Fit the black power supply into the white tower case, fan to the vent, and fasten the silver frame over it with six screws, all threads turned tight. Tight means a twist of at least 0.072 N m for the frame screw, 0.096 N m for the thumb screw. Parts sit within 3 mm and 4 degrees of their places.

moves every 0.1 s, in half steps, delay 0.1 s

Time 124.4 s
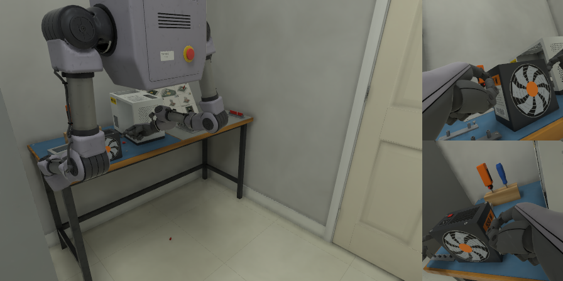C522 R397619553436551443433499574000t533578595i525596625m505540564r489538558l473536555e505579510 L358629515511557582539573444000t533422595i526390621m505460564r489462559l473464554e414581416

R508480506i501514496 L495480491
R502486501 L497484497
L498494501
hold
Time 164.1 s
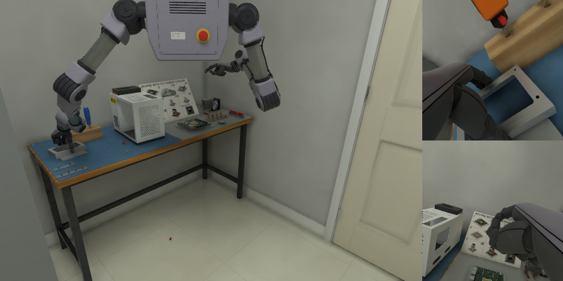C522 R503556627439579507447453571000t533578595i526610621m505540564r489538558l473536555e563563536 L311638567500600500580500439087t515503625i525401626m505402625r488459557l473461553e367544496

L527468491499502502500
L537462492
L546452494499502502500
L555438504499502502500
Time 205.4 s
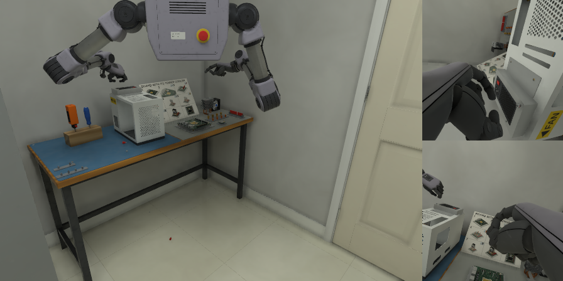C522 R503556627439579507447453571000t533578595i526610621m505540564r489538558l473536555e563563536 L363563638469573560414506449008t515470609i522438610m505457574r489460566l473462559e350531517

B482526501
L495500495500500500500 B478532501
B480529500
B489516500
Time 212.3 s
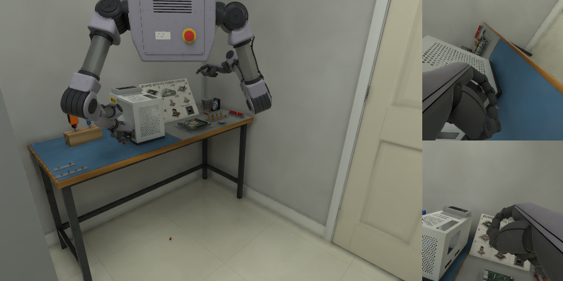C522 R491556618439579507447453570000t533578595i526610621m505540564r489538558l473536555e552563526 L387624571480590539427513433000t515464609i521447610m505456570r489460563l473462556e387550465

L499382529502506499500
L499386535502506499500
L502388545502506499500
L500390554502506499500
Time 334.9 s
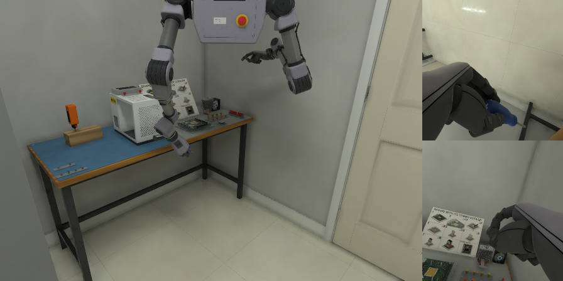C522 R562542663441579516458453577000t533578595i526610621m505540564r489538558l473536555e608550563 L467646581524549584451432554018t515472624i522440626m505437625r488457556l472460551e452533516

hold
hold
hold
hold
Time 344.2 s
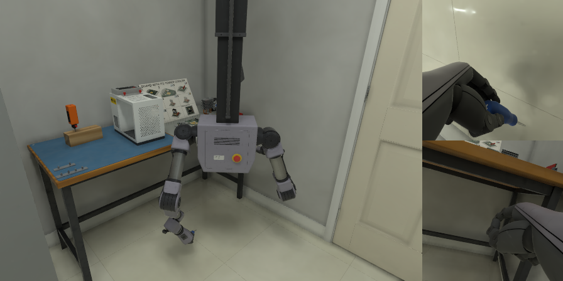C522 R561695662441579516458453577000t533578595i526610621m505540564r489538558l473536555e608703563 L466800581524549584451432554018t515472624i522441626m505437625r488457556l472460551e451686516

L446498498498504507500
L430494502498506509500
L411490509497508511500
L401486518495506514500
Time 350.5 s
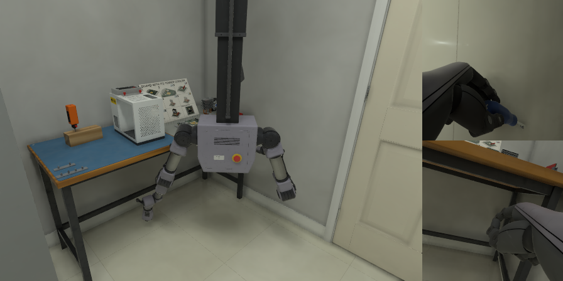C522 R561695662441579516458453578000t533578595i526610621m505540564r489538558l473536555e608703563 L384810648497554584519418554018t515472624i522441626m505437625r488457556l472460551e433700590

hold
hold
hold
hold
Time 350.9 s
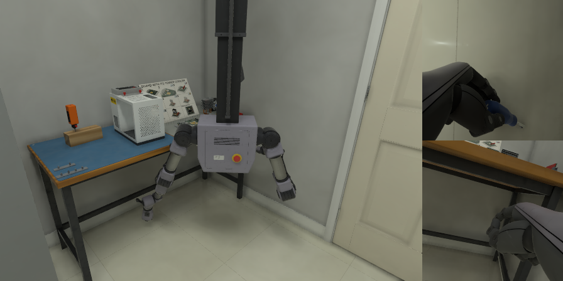C522 R561695663441579516458453578000t533578595i526610621m505540564r489538558l473536555e608703563 L384810649497554584519418554018t516472624i522441626m505437625r488457556l472460551e433700591

L500500500500504500500
L502500499501510502500
L502500501499514504500
L504500501500518506500
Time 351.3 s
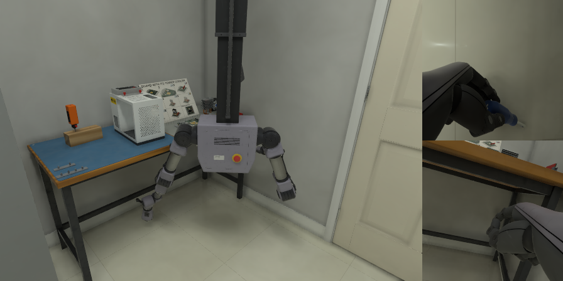C522 R561695663441579516458453578000t533578595i526610621m505540564r489538558l473536555e608703563 L384810648501554584524418553018t516472624i522441626m505437625r488457556l472460551e433700591

L507500502500518506500
L506500500502516506500t503466486
L506500500501516504500
L504500499501516504500
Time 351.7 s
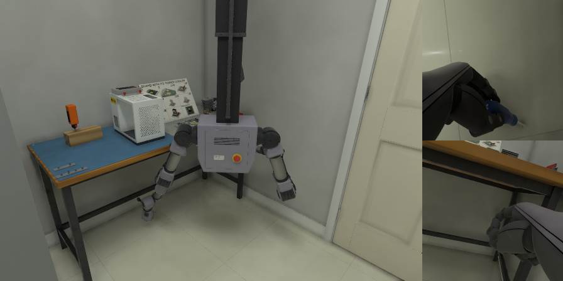C522 R561695662441579516458453578000t533578595i526610621m505540564r489538558l473536555e608703563 L386810649509554584533419549018t515472624i522441626m505437625r488457556l472460551e432700590

L502498501499514504500
L502500501501510504500
L502500501501506502500
L502500499
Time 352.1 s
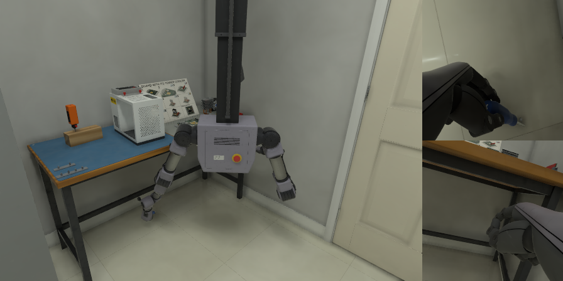C522 R561695662441579516458453578000t533578595i526610621m505540564r489538558l473536555e608703563 L386810649514554583539420546018t515472624i522441626m505437625r488457556l472460551e432700591

L500500500500502500500
hold
hold
hold
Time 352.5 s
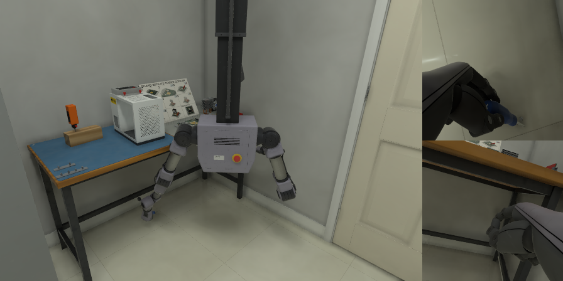C522 R561695663441579516458453578000t533578595i526610621m505540564r489538558l473536555e608703563 L386810649514554583539420545018t515472624i522441626m505437625r488457556l472460551e432699591

hold
L500492500
L500482500
L500480494499494498500
L499486488498486494500
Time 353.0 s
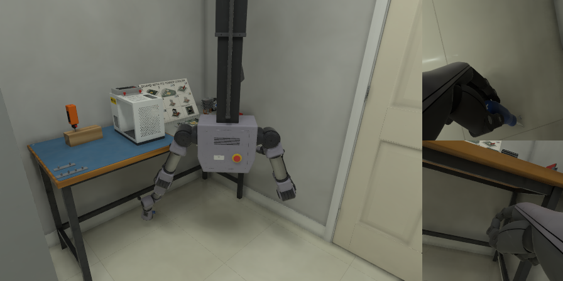C522 R561695663441579516458453578000t533578595i526610621m505540564r489538558l473536555e608703563 L386808649514554583538420546018t515472624i522441626m505437625r488457556l472460551e431701583

L496494486500478492500
L495498489501476489500
L498502492502480491500
L498506492500484494500
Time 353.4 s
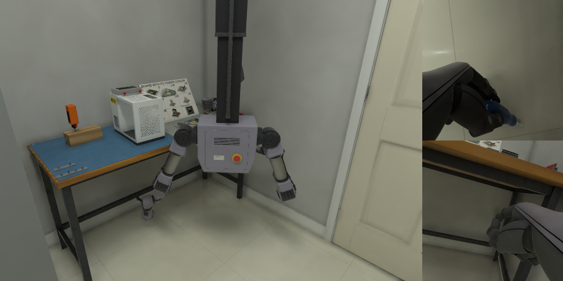C522 R561695663441579516458453578000t533578595i526610621m505540564r489538558l473536555e608703563 L385807646504554584526418551018t515472624i522441626m505437625r488457556l472460551e431701579

L498512494499490496500
L499516498
L504514499
L508508498
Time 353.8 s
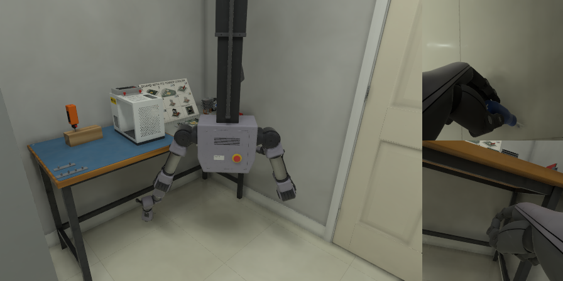C522 R561695662441579516458453578000t533578595i526610621m505540564r489538558l473536555e608703563 L385809645502554584522418553018t515472624i522441626m505437625r488457556l472460551e432701583

L508504492
L509502487499502498500
L510502483499504498500
L510500485499504498500
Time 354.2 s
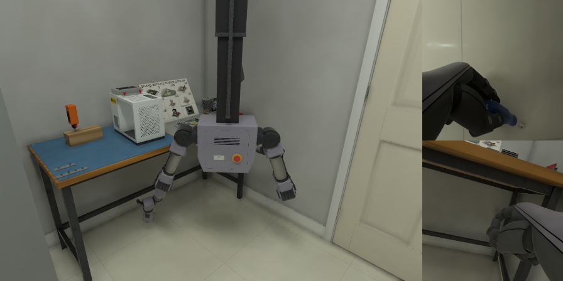C522 R561695662441579516458453578000t533578595i526610621m505540564r489538558l473536555e608703563 L387810643503554584522418553018t515472624i522441626m505437625r488457556l472460551e432702580

L512500484501506496500
L512500484501506496500
L512500482499506496500
L510500483499506496500
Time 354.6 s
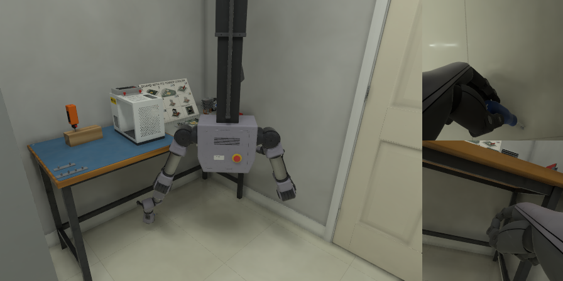C522 R561695663441579516458453578000t533578595i526610621m505540564r489538558l473536555e608703563 L390810640507554584522417552018t515472624i522441626m505437625r488457556l472460551e432702575

L509498485499506496500
L507498488
L506500492499502498500
L505502495499502498500
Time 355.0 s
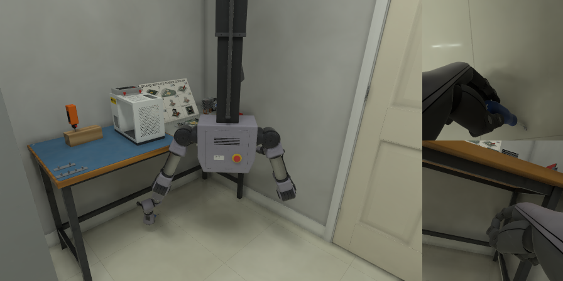C522 R561695662441579516458453578000t533578595i526610621m505540564r489538558l473536555e608703563 L392810637511555583521417552018t515472624i522441626m505437625r488457556l472460551e431701572

hold
L500498500
hold
hold
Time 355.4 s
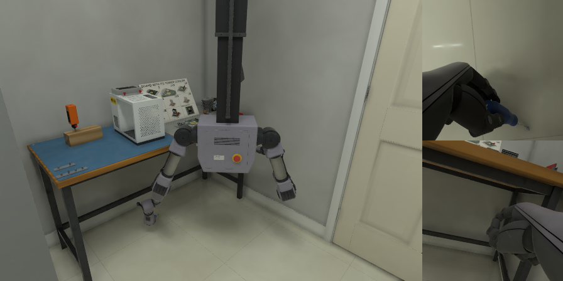C522 R561695663441579516458453578000t533578595i526610621m505540564r489538558l473536555e608703563 L392810637512554583521417551018t515472624i522441626m505437625r488457556l472460551e431701571

hold
L492500502
L485500504
L485502506503498497500
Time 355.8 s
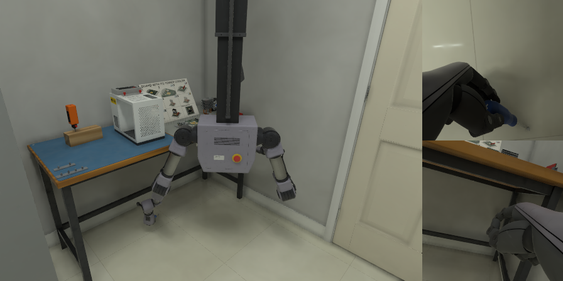C522 R561695662441579516458453578000t533578595i526610621m505540564r489538558l473536555e608703563 L391810637512554583521417551018t515472624i522441626m505437625r488457556l472460551e430701573

L491508506505494497500
L500514508509490494500
L508518508511488493500
L512514507509490494500
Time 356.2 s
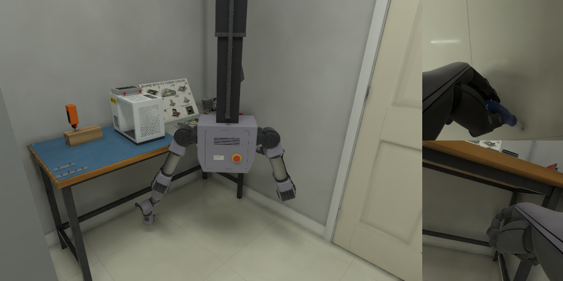C522 R561695662441579516458453578000t533578595i526610621m505540564r489538558l473536555e608703563 L390812639509550586516414548018t515472624i522441626m505437625r488457556l472460551e430700580

L511508503
L512504497502500499500
L513502493502504499500
L516502490502508499500
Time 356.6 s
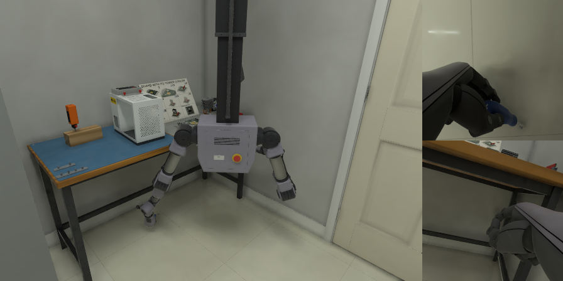C522 R561695663441579516458453577000t533578595i526610621m505540564r489538558l473536555e608703563 L392814639508547588513412545018t515472624i522441626m505437625r488457556l472460551e431701580

L516502490501510502500
L518502491501510504500
L516502492502508501500
L516502490502508501500
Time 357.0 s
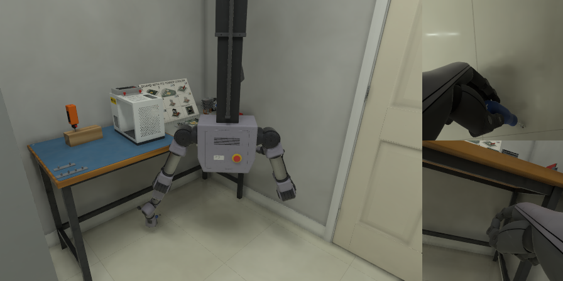C522 R561695663441579516458453578000t533578595i526610621m505540564r489538558l473536555e608703563 L396814637513546588517412544018t515472624i522441626m505437625r488457556l472460551e431701576

L511502493501506502500
L507500496501506502500
L506500498
hold
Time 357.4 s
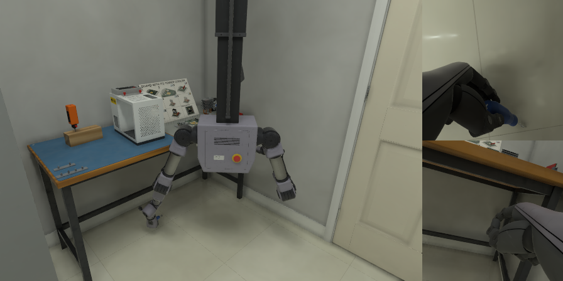C522 R561695662441579516458453578000t533578595i526610621m505540564r489538558l473536555e608703563 L398814636516545588520411542018t515472624i522441626m505437625r488457556l472460551e432702574

hold
hold
L505500495
L510502489502502499500
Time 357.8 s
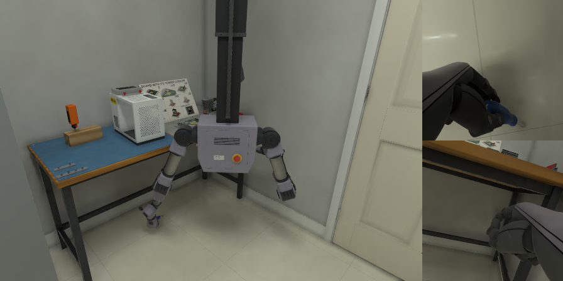C522 R561695663441579516458453577000t533578595i526610621m505540564r489538558l473536555e608703563 L399814635516545588520411542018t515472624i522441626m505437625r488457556l472460551e432702574

L512502484
L511502487502502499500
L513502486502504499500
L511502489
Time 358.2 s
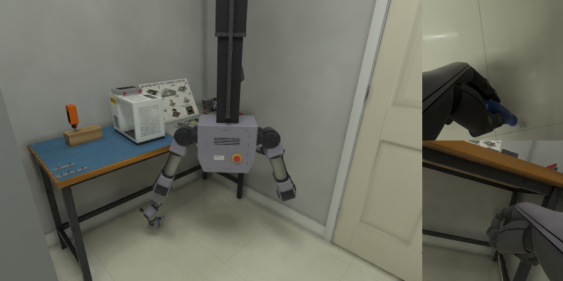C522 R561695662441579516458453578000t533578595i526610621m505540564r489538558l473536555e608703563 L402815632518544588521411540018t515472624i522441626m505437625r488457556l472460551e432702571

L511502487
L513502486502502499500
L512502484502504499500
L511502487
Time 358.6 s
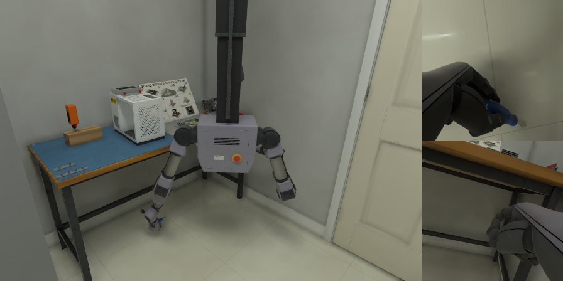C522 R561695662441579516458453578000t533578595i526610621m505540564r489538558l473536555e608703563 L404815630520543588521410539018t515472624i522441626m505437625r488457556l472460551e433702568

L510502489502502499500
L508502492502502499500
L507500494
L503500495
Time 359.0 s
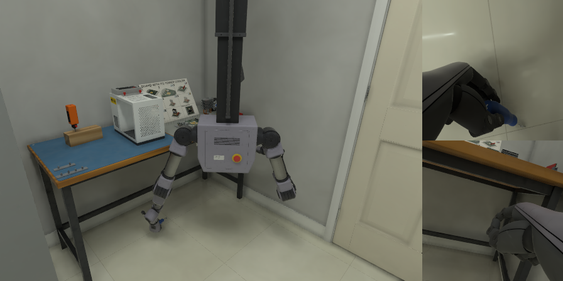C522 R561695663441579516458453578000t533578595i526610621m505540564r489538558l473536555e608703563 L406815628521542588522410538018t515472624i522441626m505437625r488457556l472460551e433702566

hold
hold
L500500500
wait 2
L507500494499500498500
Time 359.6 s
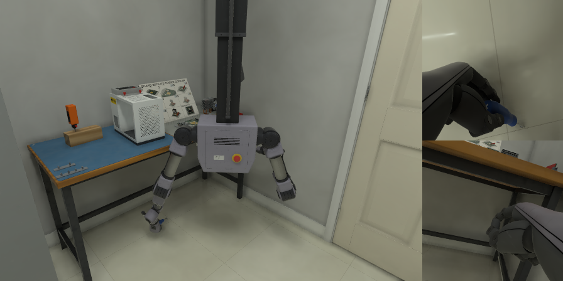C522 R561695663441579516458453578000t533578595i526610621m505540564r489538558l473536555e608703563 L406816628521542588521410538018t515472624i522441626m505437625r488457556l472460551e433702565

L513500488499500496500
L518500483498500494500
L520500480498500494500
L520500480498500494500
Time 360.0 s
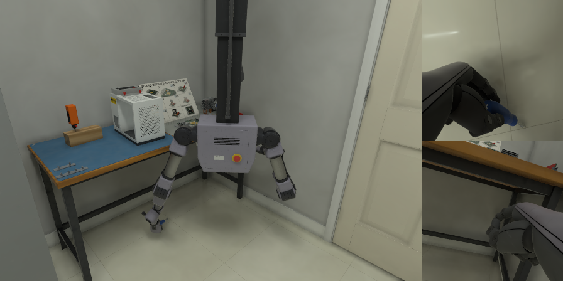C522 R561695662441579516458453578000t533578595i526610621m505540564r489538558l473536555e608703563 L409816625522542588519410538018t515472624i522441626m505437625r488457556l472460551e434702562

L518500481498500494500
L518500483498500494500
L518500481498498494500
L518500481498498494500
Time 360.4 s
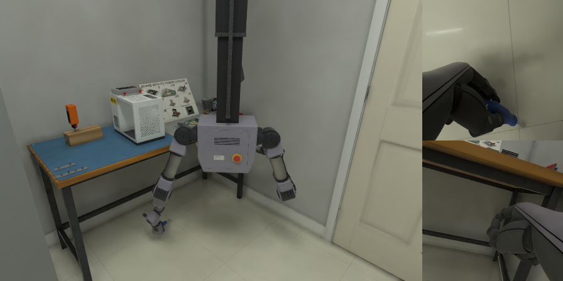C522 R561695663441579516458453578000t533578595i526610621m505540564r489538558l473536555e608703563 L413816621523542588514409540018t515472624i522441626m505437625r488457556l472460551e434701557

L518500481498500494500
L518500481498500494500
L518500483498500494500
L518500483498500494500
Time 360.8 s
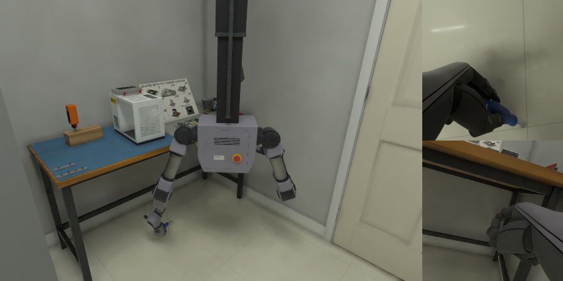C522 R561695662441579516458453578000t533578595i526610621m505540564r489538558l473536555e608703563 L417816618524542587511409540018t515472624i522441626m505437625r488457556l472460551e435701554

L518500483498500494500
L516500483
L513500486499500496500
L508500492
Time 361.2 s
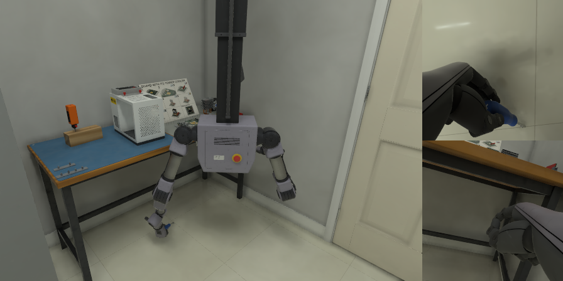C522 R561695662441579516458453578000t533578595i526610621m505540564r489538558l473536555e608703563 L420816614526542587508409541018t515472624i522441626m505437625r488457556l472460551e436700551

L503500497
L501500498
hold
hold
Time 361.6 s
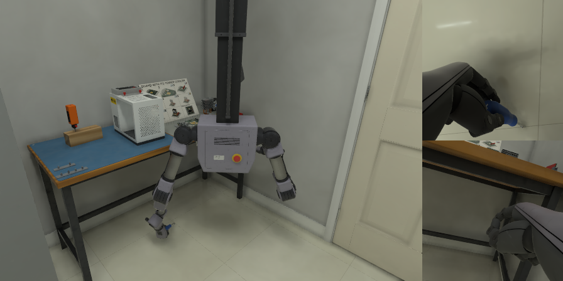C522 R561695663441579516458453578000t533578595i526610621m505540564r489538558l473536555e608703563 L421816613526542587507409541018t515472624i522441626m505437625r488457556l472460551e436700550

hold
L507498494499500498500
L511498489
L516500483499498496500
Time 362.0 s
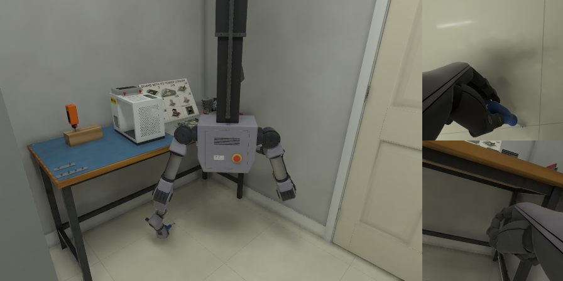C522 R561695663441579516458453578000t533578595i526610621m505540564r489538558l473536555e608703563 L423816612526542587506409542018t515472624i522441626m505437625r488457556l472460551e436700549

L518500481499498496500
L520500480499500496500
L520500480499500496500
L518500481499500496500
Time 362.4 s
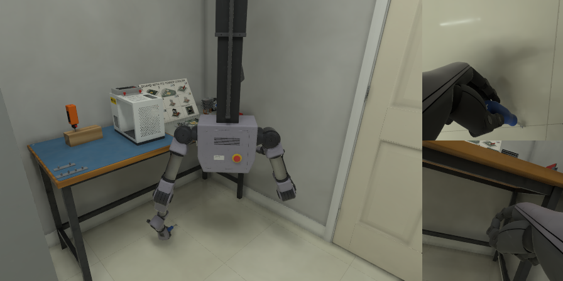C522 R561695663441579516458453578000t533578595i526610621m505540564r489538558l473536555e608703563 L427816608527542587503410543018t515472624i522441626m505437625r488457556l472460551e437699546

L518500481499500496500
L518500481499500496500
L519500478499498496500
L519500478499498496500
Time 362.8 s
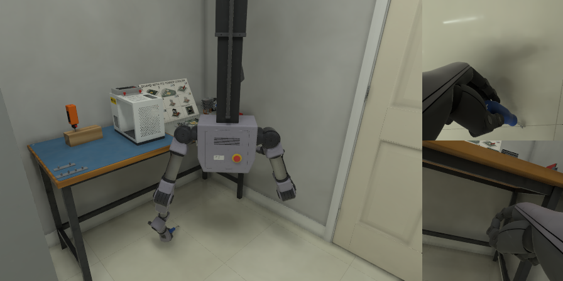C522 R561695663441579516458453578000t533578595i526610621m505540564r489538558l473536555e608703563 L430816604527542587500410543018t515472624i522441626m505437625r488457556l472460551e439699543

L518500481499500496500
L518500483499500496500
L518500481499500496500
L520500480499500496500
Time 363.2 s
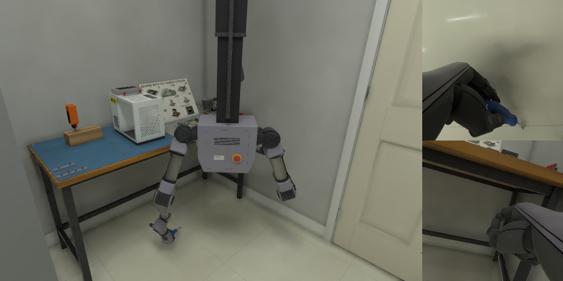C522 R561695663441579516458453578000t533578595i526610621m505540564r489538558l473536555e608703563 L434816600528542587498410544018t515472624i522441626m505437625r488457556l472460551e440698540

L520498480499500496500
L518498481
L516500481499500496500
L514500484
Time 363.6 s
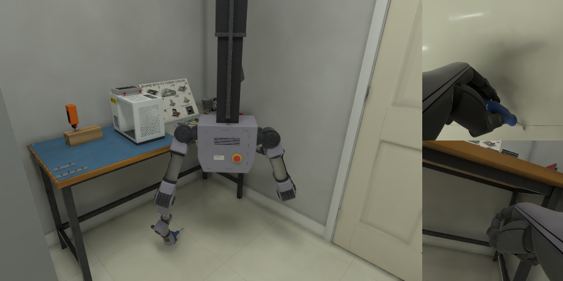C522 R561695662441579516458453578000t533578595i526610621m505540564r489538558l473536555e608703563 L438816596529542586496411545018t515472624i522441626m505437625r488457556l472460551e441697537

L511500489
L506500492
L505500495499498498500
hold
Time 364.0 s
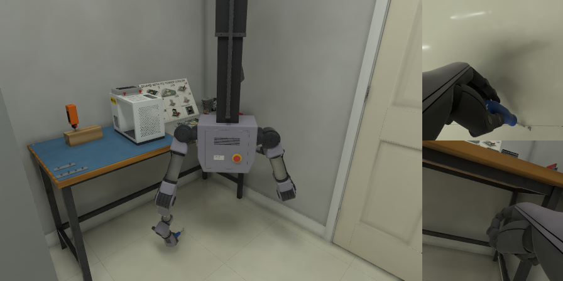C522 R561695662441579516458453578000t533578595i526610621m505540564r489538558l473536555e608703563 L439816594529541586495411545018t515472624i522441626m505437625r488457556l472460551e442697536

hold
hold
L500492500
L500482500500502500500
L493482506501504502500
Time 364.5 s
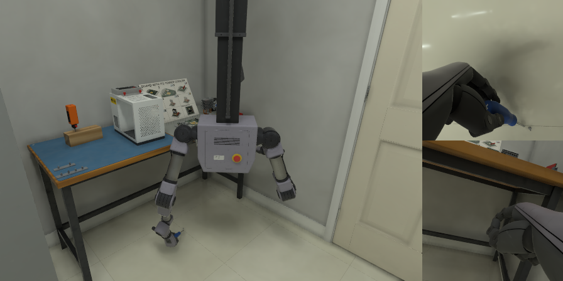C522 R561695663441579516458453578000t533578595i526610621m505540564r489538558l473536555e608703563 L439815594529542586494411545018t515472624i522441626m505437625r488457556l472460551e442696534

L486486516503508503500
L478492525503512505500
L471496532504516507500
L470500535504516507500
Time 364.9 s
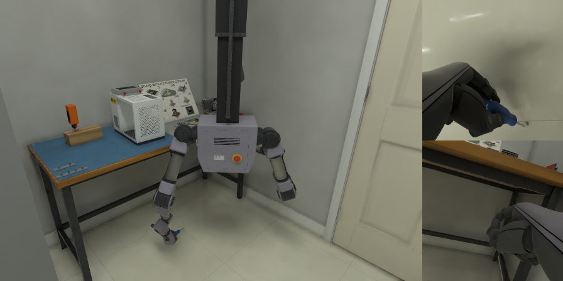C522 R561695662441579516458453578000t533578595i526610621m505540564r489538558l473536555e608703563 L436812597533541585500410544018t515472624i522441626m505437625r488457556l472460551e439696536

L471502532506514507500
L479506522503512505500
L487510514501508504500
L495514505
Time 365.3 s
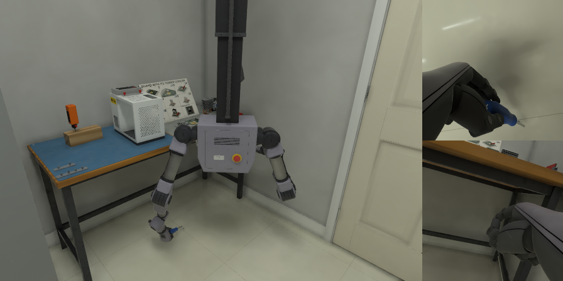C522 R561695663441579516458453578000t533578595i526610621m505540564r489538558l473536555e608703563 L431813603540541582508409541018t515472624i522441626m505437625r488457556l472460551e436697542

L500516500
L505512497
L508506492
L511502487499500498500
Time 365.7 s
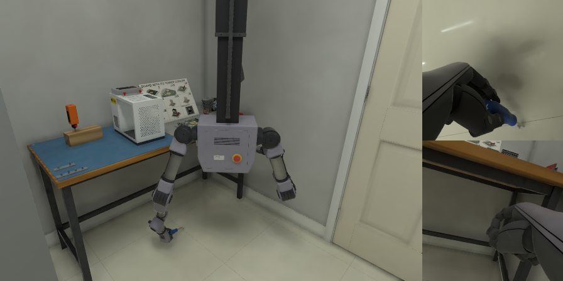C522 R561695663441579516458453578000t533578595i526610621m505540564r489538558l473536555e608703563 L432816603540541582509409541018t515472624i522441626m505437625r488457556l472460551e437699544

L512500482
L514500482499500496500
L518500483499500496500
L518500483499500496500
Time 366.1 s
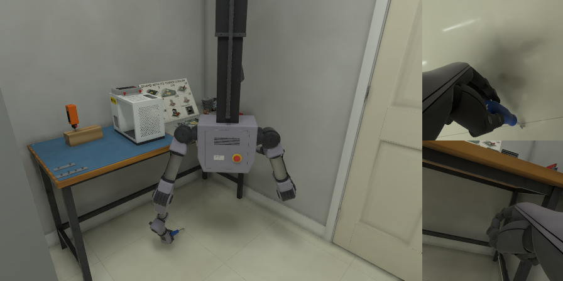C522 R561695662441579516458453578000t533578595i526610621m505540564r489538558l473536555e608703563 L434816600541541582507409542018t515472624i522441626m505437625r488457556l472460551e438698542

L518500481497500497500
L515500479497500497500
L518498481499500496500
L516498481499500496500
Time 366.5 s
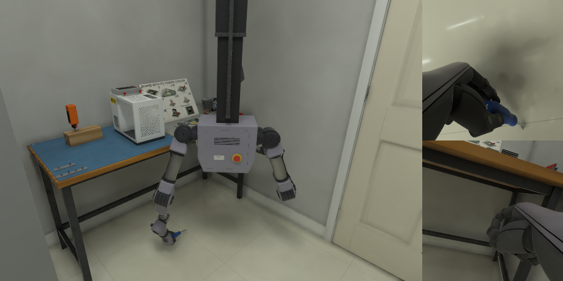C522 R561695662441579516458453578000t533578595i526610621m505540564r489538558l473536555e608703563 L439816595542541581505410543018t515472624i522441626m505437625r488457556l472460551e439698539

L516500481499498496500
L518500481498498494500
L518500481
L518500481497500497500
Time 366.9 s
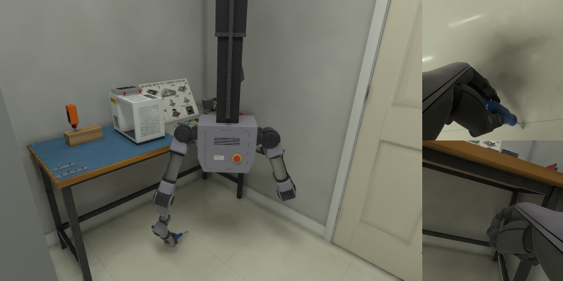C522 R561695663441579516458453578000t533578595i526610621m505540564r489538558l473536555e608703563 L442816592542540581502410544018t515472624i522441626m505437625r488457556l472460551e440697537

L518500481497500497500
L517500479497500497500
L515500479499500496500
L516500481499500496500
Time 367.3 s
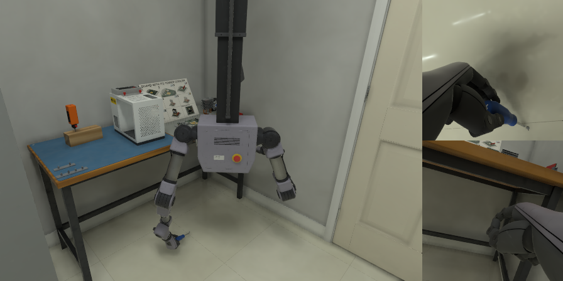C522 R561695662441579516458453578000t533578595i526610621m505540564r489538558l473536555e608703563 L446816587543541581499411545018t515472624i522441626m505437625r488457556l472460551e442696535

L516500481499500496500
L516500481497500497500
L516500481497500497500
L514498484499500496500
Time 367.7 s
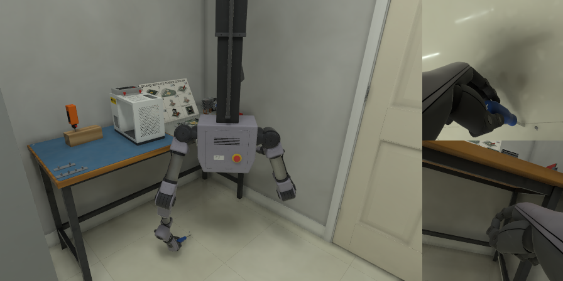C522 R561695662441579516458453578000t533578595i526610621m505540564r489538558l473536555e608703563 L449816584544541580497412547018t515472624i522441626m505437625r488457556l472460551e443696533

L511500487499500496500
L506500490t506466486
L503500495
hold
